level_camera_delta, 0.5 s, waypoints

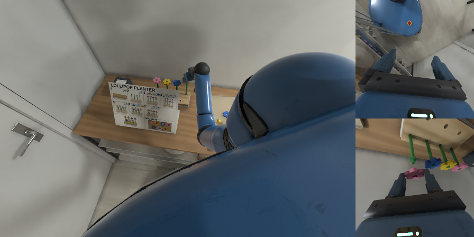R 67 647 665, -22 80 56, -93 0 -36, 49. L -237 751 -103, 0 100 0, -82 0 -58, 94. Base. Camera 864, 0 87 50, 100 0 0

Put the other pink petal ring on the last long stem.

R499511500500500500490 L500500500 B500500500
